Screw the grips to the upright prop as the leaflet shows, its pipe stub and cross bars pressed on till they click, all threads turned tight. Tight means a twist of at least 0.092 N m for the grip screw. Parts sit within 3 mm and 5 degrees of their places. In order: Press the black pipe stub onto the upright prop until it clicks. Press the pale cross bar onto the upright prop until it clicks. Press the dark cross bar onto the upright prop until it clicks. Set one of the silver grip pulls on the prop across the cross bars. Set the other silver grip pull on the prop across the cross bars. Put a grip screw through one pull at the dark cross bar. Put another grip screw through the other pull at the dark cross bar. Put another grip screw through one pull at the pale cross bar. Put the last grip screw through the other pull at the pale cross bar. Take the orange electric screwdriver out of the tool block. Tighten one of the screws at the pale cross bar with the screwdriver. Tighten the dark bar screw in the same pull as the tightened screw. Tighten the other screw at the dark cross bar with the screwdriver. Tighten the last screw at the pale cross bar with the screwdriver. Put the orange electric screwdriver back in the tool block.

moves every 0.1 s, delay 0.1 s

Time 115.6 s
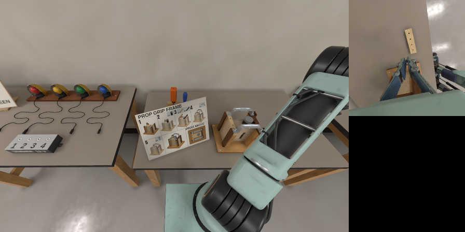C550 R652640346501600500500500400008e583533309 E500550

R457470518
R456472517
R455473517
R454475518
R454477519
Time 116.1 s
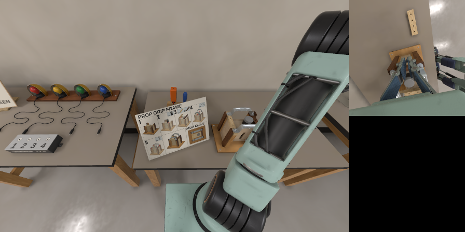C550 R626623357501600500500500400008e562518307 E500550

R453479519
R452480519
R452482519
R451485519
R450487520
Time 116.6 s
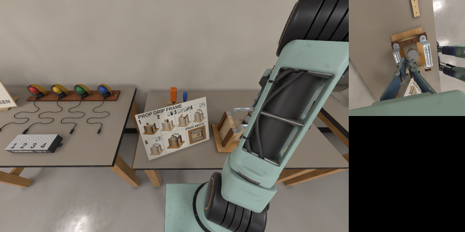C550 R603614366501600500500500400008e551512304 E500550

R452492520
R460508516
R468525513
R482539507
R495544502
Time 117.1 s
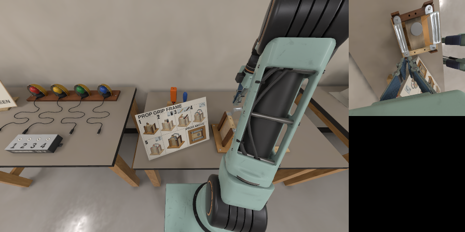C550 R581618375500600499500499400008e542511305 E500550

R501536500
R501523500
R500511499
R500503500
hold
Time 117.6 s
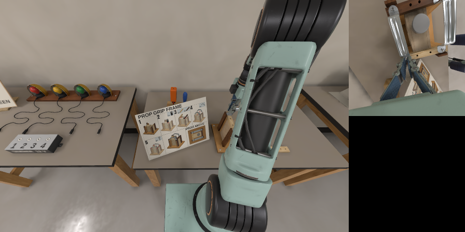C550 R581632375500600500500500400008e543515311 E500550

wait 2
R500501500
R500503500
R499505500
R499505500
R500505499
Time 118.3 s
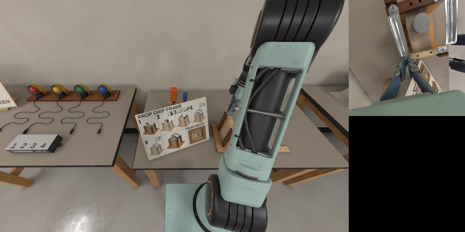C550 R580634375500600500500500400008e543515312 E500550

R500506499e504501500
R500506500
R501505500
R500505500
R500505500
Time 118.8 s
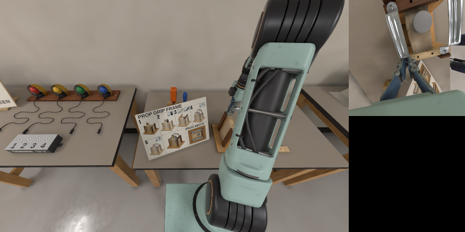C550 R580636375500600500500500400008e545516312 E500550

R500500500
hold
hold
hold
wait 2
R500500500500499500514
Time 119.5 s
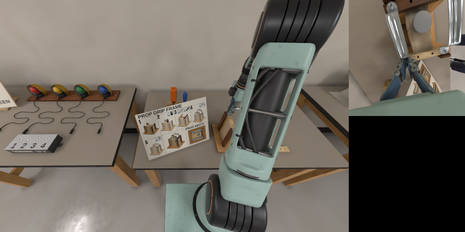C550 R580636375500600500500500400008e544516312 E500550

hold
R500500500500500500500
hold
hold
hold
R500486500
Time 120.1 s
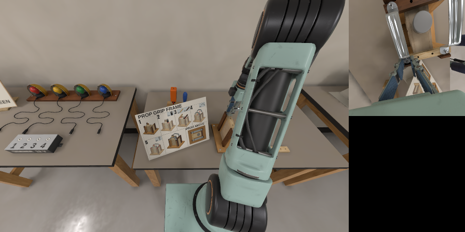C550 R580636375500600500500500400022e544516312 E500550

R499472501
R492460504
R484457509500501501540
R471463516500501501540
R460472521500501502540
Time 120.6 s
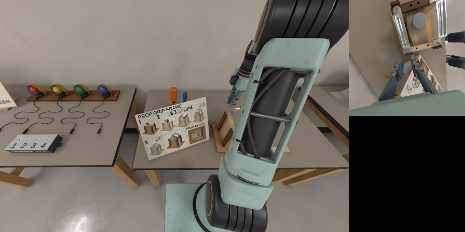C550 R573617379499600501499501400033e540511306 E500550

R454480525500501502533
R453484526500502502500
R451487526500502502500
R451489526500501502500
R451492526500501503500
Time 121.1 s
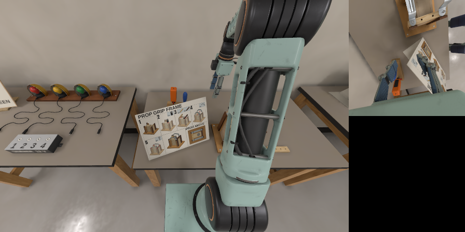C550 R550608391496600500497500400066e534512308 E500550

R451495526501501503500
R450498526501501502500
R450500526501502502500
R451504527501502502500
R451507527501502503500
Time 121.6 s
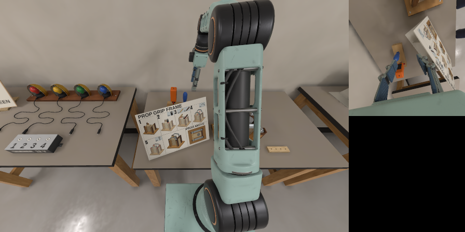C550 R521607407492600501494501400066e524521320 E500550

R451510526
R452513525501501502500
R458520522501501502500
R465526519501501502500
R479525512
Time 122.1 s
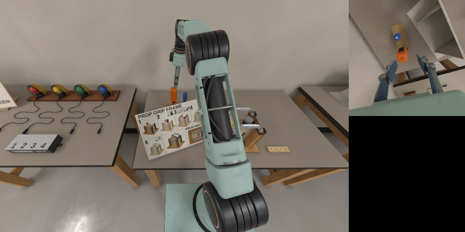C550 R497616420489599501491500400066e515536332 E500550

R493519505
R500510501
hold
hold
hold
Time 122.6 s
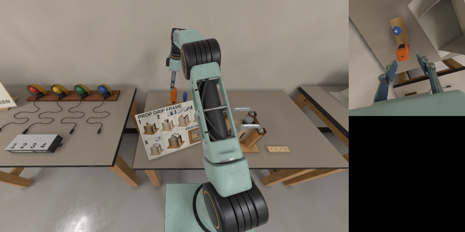C550 R495621421489599502491501400066e514539333 E500550

R503506506500502501500
R504514512500503501500
R503530510
R501541504
R500541500
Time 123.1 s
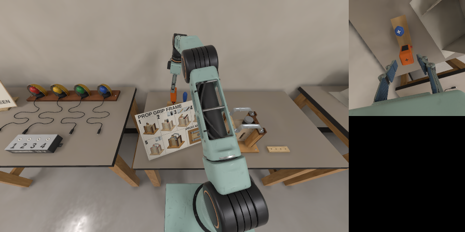C550 R496631424488599502488501401066e514544336 E500550

R500534500
R500524501
R500516501
R500508500
hold
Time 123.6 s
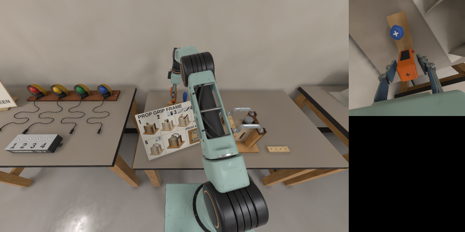C550 R496645425488599502488501401066e514550339 E500550

hold
hold
R500500500500500500460
R500500500500500500460
R500500500500500500460
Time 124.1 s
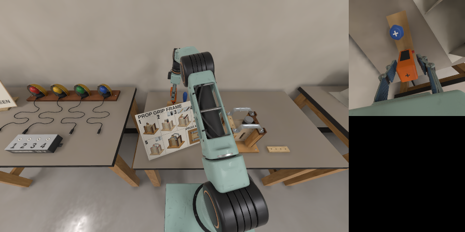C550 R496645425488599503488501401061e514549339 E500550

R501500500500500500460
R501500500500500500460
R500500500500500500490
R500500500500500500490
R500500500500500499490
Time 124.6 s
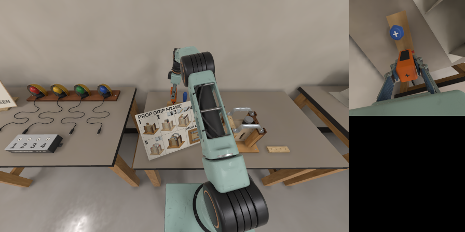C550 R496645425487599503488501401041e514549339 E500550

hold
hold
hold
hold
hold
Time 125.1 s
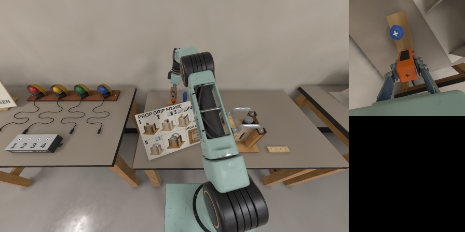C550 R496645425488599503489501401041e514549339 E500550

R500486500
R500471500
R500454500
R500446500
R500443500
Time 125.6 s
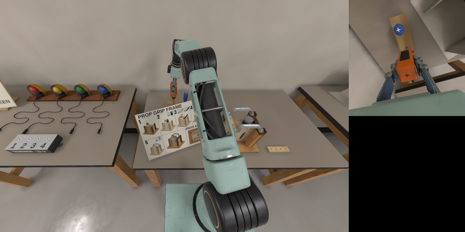C550 R497631425488599503488501401041e514545337 E500550

R501443498
R504445496499499501500
R507445494500498501500
R511447489500496500500
R515449484500495500500
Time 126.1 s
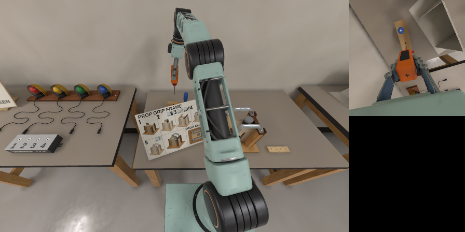C550 R499601422488599502491501400041e516539334 E500550

R522454480500494500500
R528460475499492500500
R532467469499491500500
R535474466499490500500
R538480464500489500500
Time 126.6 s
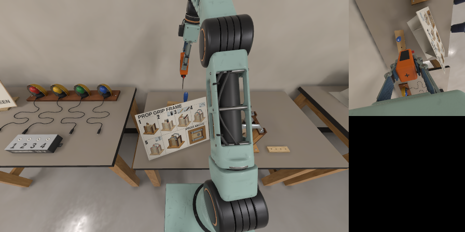C550 R515579407487599500507501400041e525521320 E500550

R540485463500488499500
R541489461499488499500
R540491462499488499500
R540493462499488500500
R541495461499488500500
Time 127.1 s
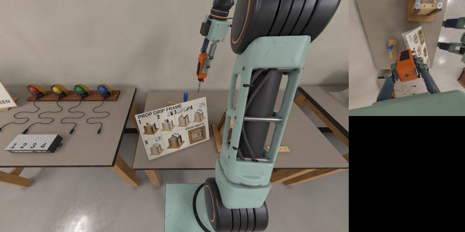C550 R534573389488599498527502404041e531510304 E500550

R541497462499488499500
R541499462499488499500
R541501462499488500500
R541502462499488500500
R541505462499488499500
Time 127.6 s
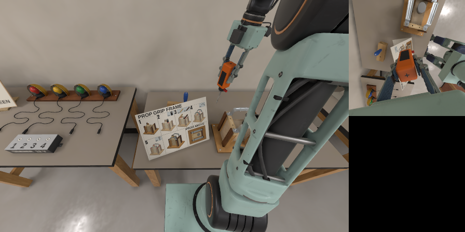C550 R556573368488599495548501412041e536503289 E500550

R539509463499488499500
R538514464499489499500
R537520466499489499500
R529529472500491500500
R522535480500494500500
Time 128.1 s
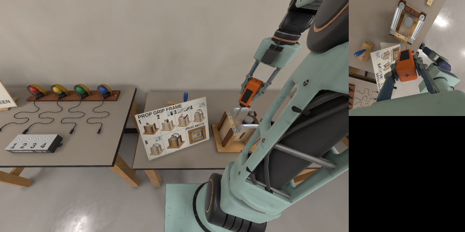C550 R576581349490599492566501424041e538500279 E500550

R511530490
R504521497499499499500
R500510499
hold
hold
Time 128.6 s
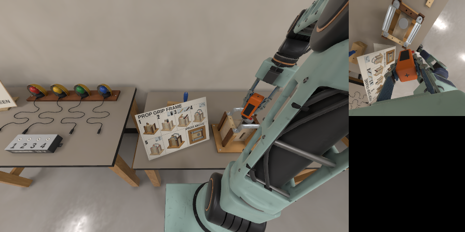C550 R581594344491599491569500427041e540500280 E500550

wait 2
R500500500
R499503499501500501500
R499505499
R500504499501500500500
R500504500
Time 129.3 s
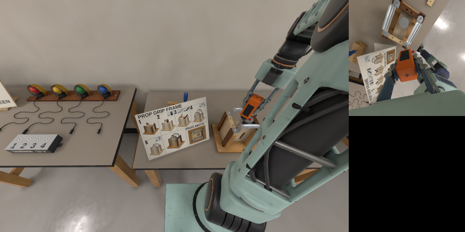C550 R580595344490599492569501427041e540500279 E500550

R500505500
R500505500500501500500
R500505500
R500506500
hold
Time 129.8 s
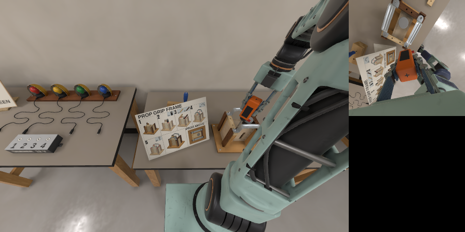C550 R580597344490599493568501427041e540500280 E500550

R500505500
hold
hold
R500504500500501500500
R500504500
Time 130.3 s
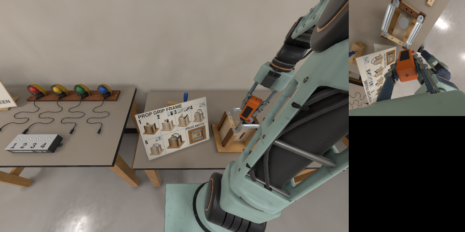C550 R580597344490599493568501427041e540500280 E500550

R500504500
R500505500
hold
hold
hold
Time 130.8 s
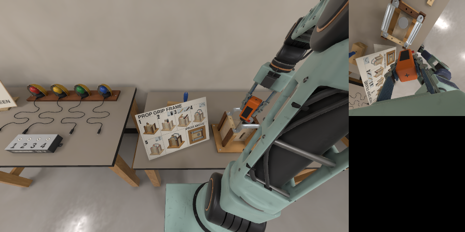C550 R580598344490599493567501426041e540500280 E500550

R500505500500501500500
hold
hold
hold
hold
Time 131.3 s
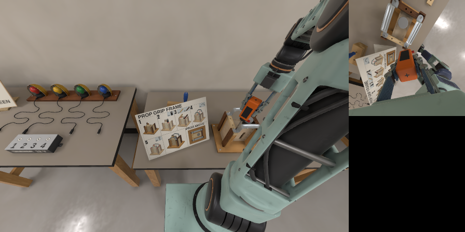C550 R580598344490599493567502426041e540500280 E500550

R500505500
hold
hold
R500505500500501500500
hold
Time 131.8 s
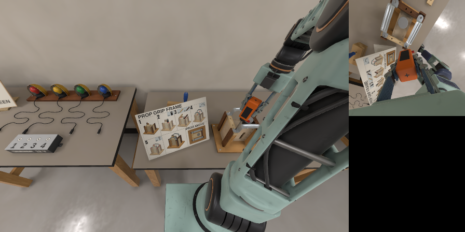C550 R580598344490599493567502426041e540500280 E500550

hold
hold
hold
R500505500
hold
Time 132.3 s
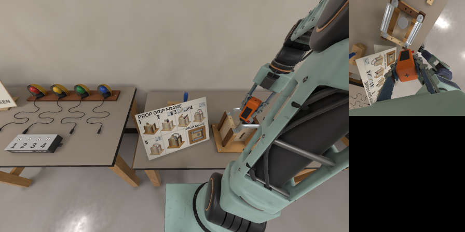C550 R580599344490599493566502425041e540501280 E500550

R500504500500501500500
R500505501
hold
hold
hold
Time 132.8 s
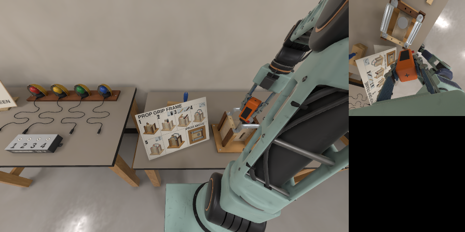C550 R580599344490599493566501425041e540501281 E500550

hold
R499505500
hold
R500505500500501500500
hold
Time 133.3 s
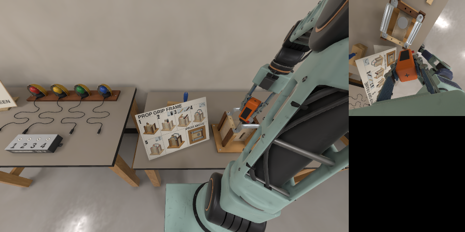C550 R580599344490599493566501425041e540501281 E500550

hold
hold
hold
R500505500
hold
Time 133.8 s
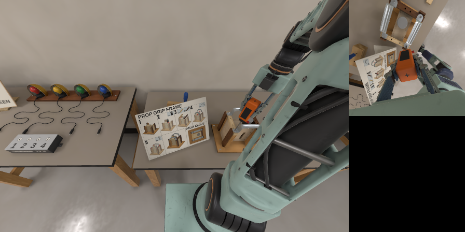C550 R580600344490599493565501424041e540501281 E500550

R500505500500501500500
hold
hold
hold
hold
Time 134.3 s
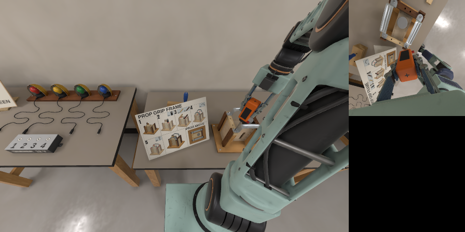C550 R580600344490599493565502424041e540501281 E500550

hold
R500505500500502500500
hold
hold
hold
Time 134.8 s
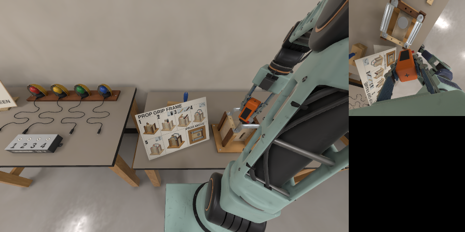C550 R580600344490599493566501425041e540501281 E500550

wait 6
R500503501500500500500
R500501500500494500500
R500499500500492500500
R500498500
R500496500
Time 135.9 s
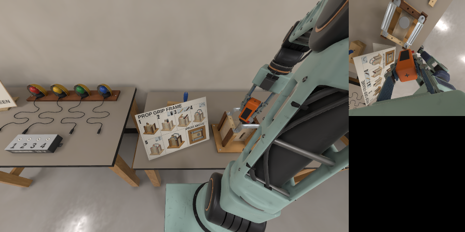C550 R580600344491599493571501430041e540501280 E500550

R500494500
R500494500
hold
hold
hold
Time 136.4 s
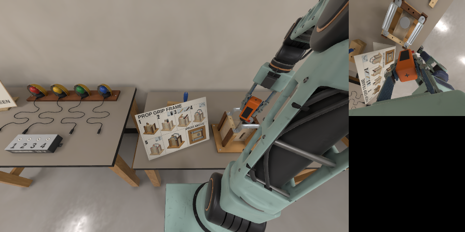C550 R580598344491599493572501430041e540500280 E500550

R500488500
R501475500
R505464500
R512461500
R528471500
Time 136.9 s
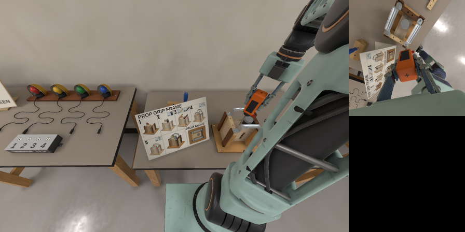C550 R583584344491599493572501430041e540500278 E500550

R542485500
R550493501
R551495501
R547502500
R543512500
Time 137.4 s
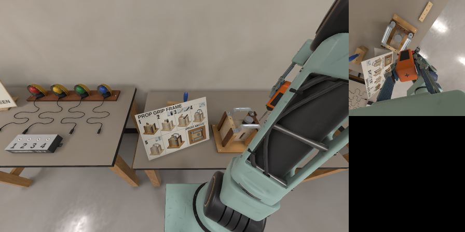C550 R605579344490599492572502430041e548504287 E500550

R529525500
R515534500
R504529500
R500519500
R499508500
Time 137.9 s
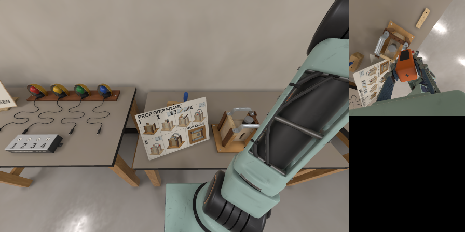C550 R616594344491599493572502430041e555509295 E500550

hold
hold
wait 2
R500501500
R500503500
R501505500
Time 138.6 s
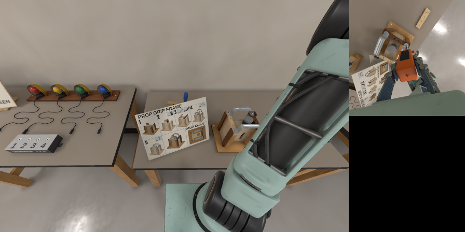C550 R616595344491599493572502430041e555509295 E500550

R500505500
R500506499
R500506500500501500500
R500507500
hold
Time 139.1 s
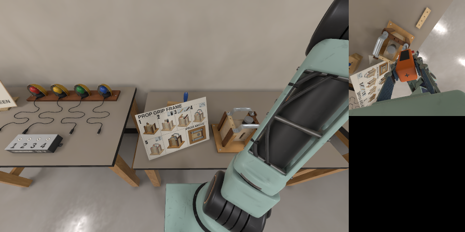C550 R617597344491599493571502430041e556509296 E500550

R500506500
hold
R500505501
hold
R500505500
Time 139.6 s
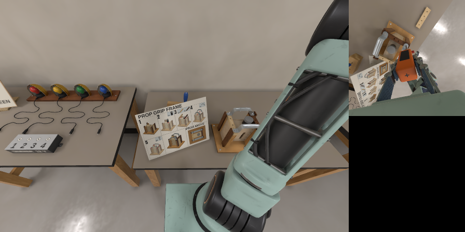C550 R616597344490599492571502430041e556509296 E500550

R500505500
R500505500500501500500
hold
R500505500
R500505500
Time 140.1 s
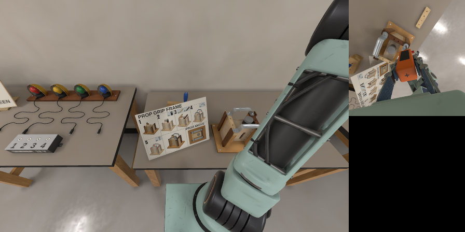C550 R616598344490599492570501429041e556509296 E500550

hold
R500505500
R500505500
R500505500
R500505500500501500500
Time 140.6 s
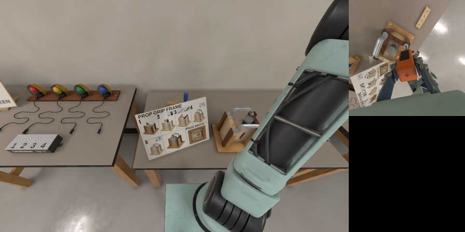C550 R616598344490599493570502429041e556509296 E500550

hold
R500505501
R500505501
hold
R500505500
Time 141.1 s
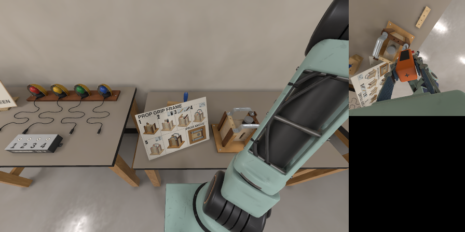C550 R616598344490599493570501428041e556509296 E500550

R500505500
R500505500
hold
R500506501500501500500
hold
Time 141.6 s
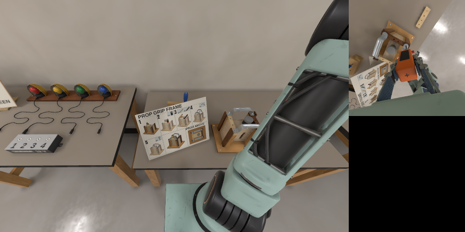C550 R616599344490599493570501428041e556509296 E500550

hold
hold
hold
R500505500
hold
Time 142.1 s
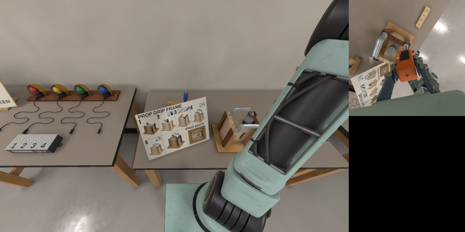C550 R616599344490599493569501428041e556509296 E500550

R500505500500501501500
hold
R500505500
R500505500500500500500
hold
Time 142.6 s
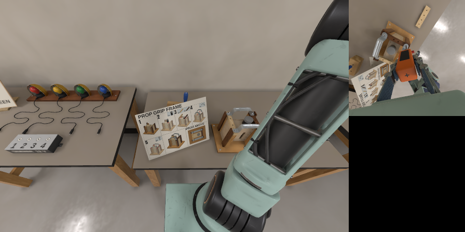C550 R617599344490599493569502427041e556509296 E500550

R500505501
hold
R500506500500501500500
hold
R500505500
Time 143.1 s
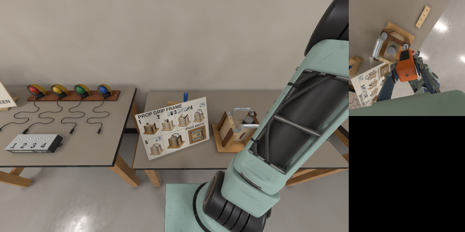C550 R617600344490599493568502427041e557509296 E500550

hold
hold
hold
hold
R500506501
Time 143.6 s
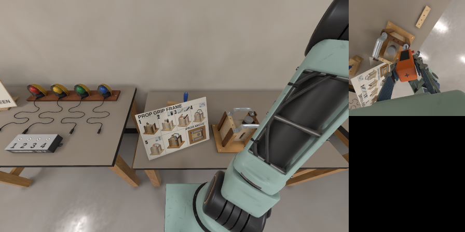C550 R617600344490599493569502428041e556509296 E500550

hold
R500506500500503500500
R501500501500500500500
hold
hold
